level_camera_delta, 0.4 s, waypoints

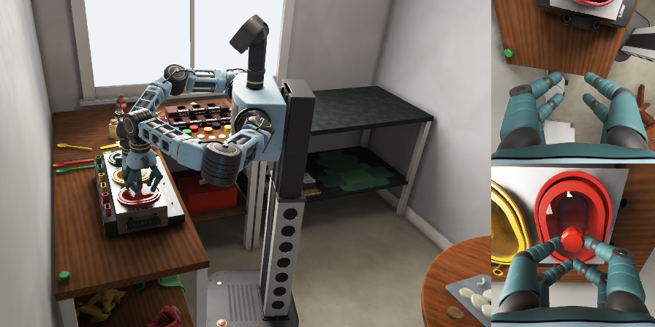R -358 856 1303, -2 100 -1, 39 0 -92, 24, tips 18 -20 130, 19 19 130, -19 5 125, -19 -4 125. L -273 735 1114, 1 100 0, 86 -1 51, 31, tips 18 23 131, 19 -24 131, -19 -23 131, -19 23 131. Base. Camera 1013, 3 49 87, 100 -6 0

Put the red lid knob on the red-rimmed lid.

R499502506500533500485t501535480i501449453m500466470r500534470 L500500500500500500501t500500500i500500500m500500500r500499500 B500500500
